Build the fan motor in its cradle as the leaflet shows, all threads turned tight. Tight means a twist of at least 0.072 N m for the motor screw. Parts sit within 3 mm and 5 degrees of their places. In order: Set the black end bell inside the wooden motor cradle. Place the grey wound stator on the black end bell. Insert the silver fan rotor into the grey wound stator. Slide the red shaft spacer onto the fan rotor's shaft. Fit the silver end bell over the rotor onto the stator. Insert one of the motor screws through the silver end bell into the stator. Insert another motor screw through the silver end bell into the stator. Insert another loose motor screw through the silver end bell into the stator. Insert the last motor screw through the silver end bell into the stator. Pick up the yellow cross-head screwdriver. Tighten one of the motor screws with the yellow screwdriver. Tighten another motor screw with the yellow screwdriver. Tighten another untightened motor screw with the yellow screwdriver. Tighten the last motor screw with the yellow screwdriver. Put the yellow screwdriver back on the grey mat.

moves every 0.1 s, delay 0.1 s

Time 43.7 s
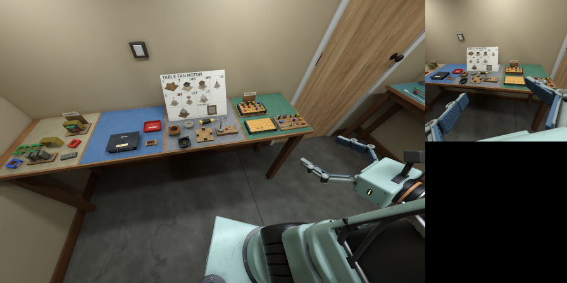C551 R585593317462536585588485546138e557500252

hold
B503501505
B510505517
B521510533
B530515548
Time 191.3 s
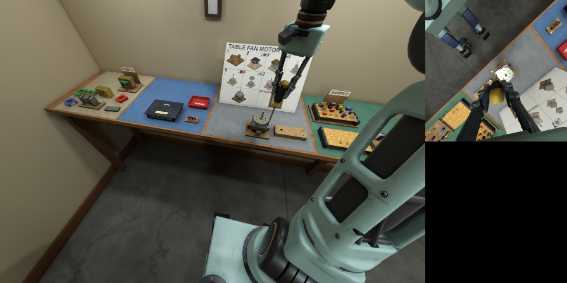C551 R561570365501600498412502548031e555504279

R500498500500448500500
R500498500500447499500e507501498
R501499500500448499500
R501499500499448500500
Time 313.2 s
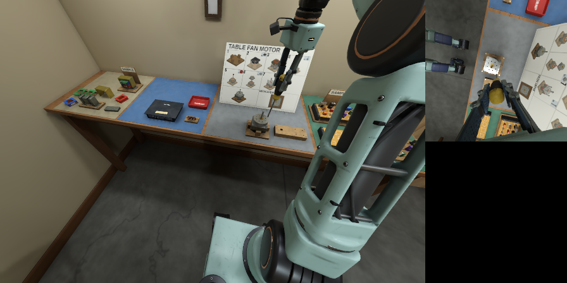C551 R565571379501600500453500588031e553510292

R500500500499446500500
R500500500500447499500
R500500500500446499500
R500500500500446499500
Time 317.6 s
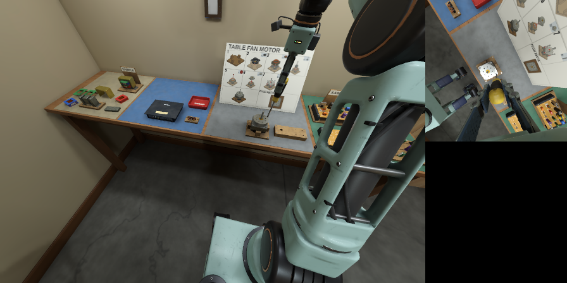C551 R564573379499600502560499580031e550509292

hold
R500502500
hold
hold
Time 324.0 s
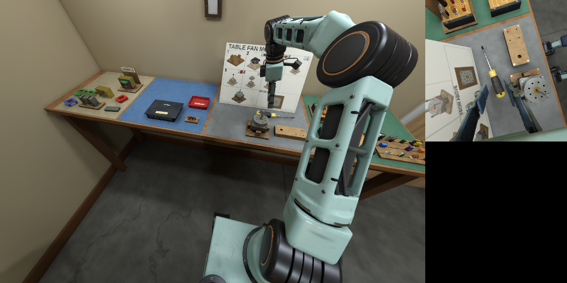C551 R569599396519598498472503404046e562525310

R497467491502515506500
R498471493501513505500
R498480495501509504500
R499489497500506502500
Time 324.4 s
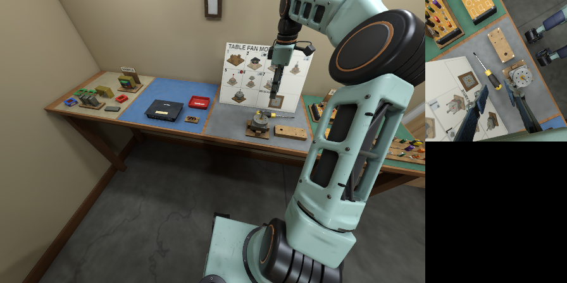C551 R568585393510599497452502412046e562522307

R500495498
R500499500
hold
hold
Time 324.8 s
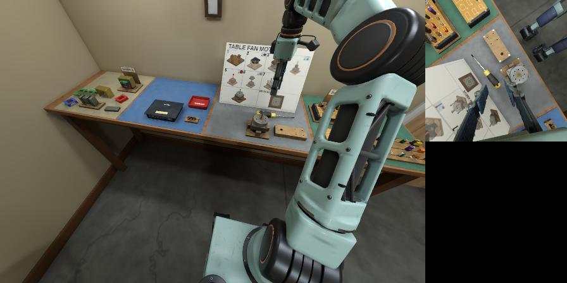C551 R568583392509600497449502414046e562522307

hold
hold
hold
hold
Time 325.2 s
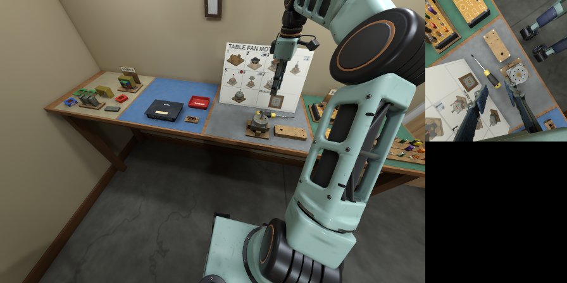C551 R568583392509600497449502414046e562522307

hold
hold
hold
hold
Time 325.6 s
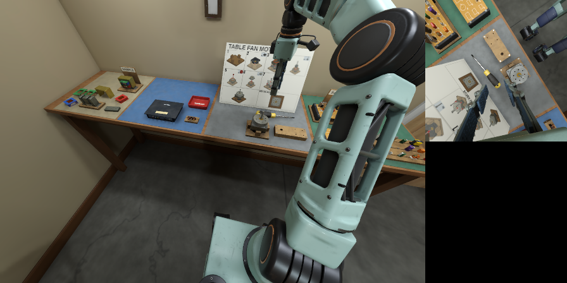C551 R568583392509600497449502414046e562522307

done
